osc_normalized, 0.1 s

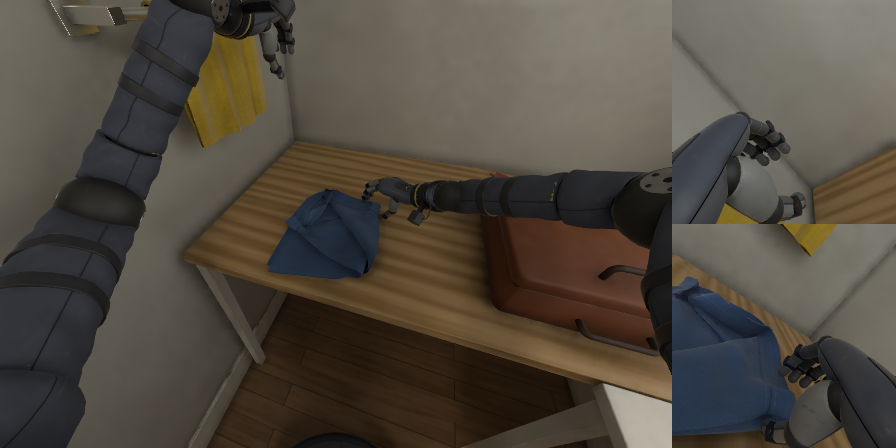R 703 -46 839, 28 38 -88, 52 71 48, 51, tips 15 14 124, 21 80 125, 4 80 125, -12 81 121, -28 83 109. L 729 175 1192, 55 -9 -83, -82 14 -56, 47, tips 15 -16 124, 21 -78 125, 4 -78 125, -13 -78 122, -27 -80 109. Base. Head 6 43. Camera 133 8 1298, 73 7 -68, 10 -100 0

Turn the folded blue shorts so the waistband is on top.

[0.000, 0.000, 0.000, 0.000, 0.000, 0.000, 0.12, 0.000, 0.006, 0.000, 0.000, -0.006, 0.000, 0.000, -0.006, 0.000, 0.000, -0.006, 0.000, 0.000, -0.006, 0.000, 0.000, 0.000, 0.000, 0.000, 0.000, 0.000, 0.02, 0.000, 0.000, 0.000, 0.000, 0.000, 0.000, 0.000, 0.000, 0.000, 0.000, 0.000, 0.000, 0.000, 0.000, 0.000, 0.000, 0.000, 0.000, 0.000, 0.000]
